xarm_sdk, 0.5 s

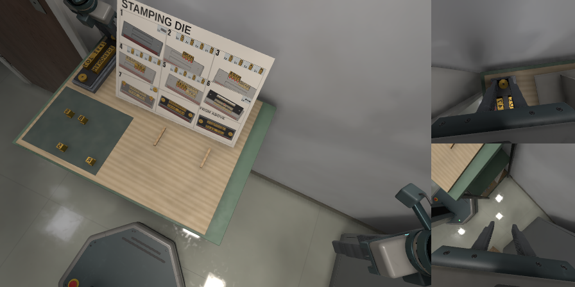R 511 -475 206, 0 1 -100, 61 -79 0, 50. L 798 378 60, 29 2 -96, 6 -100 0, 32. Base. Camera 381 -155 717, 35 7 -94, 46 -88 10
right.set_servo_cartesian([510.8, -474.9, 205.7, -179.8, -0.4, 37.9])
right.set_gripper_position(332)
left.set_servo_cartesian([798.0, 378.0, 60.0, 179.9, -17.0, 3.3])
left.set_gripper_position(211)
base.move(0.0, 0.0, 0.0)

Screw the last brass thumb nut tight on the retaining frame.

right.set_servo_cartesian([511.0, -475.4, 205.2, -179.8, -0.4, 37.9])
left.set_servo_cartesian([798.6, 376.9, 61.0, 180.1, -17.4, 27.2])
left.set_gripper_position(0)
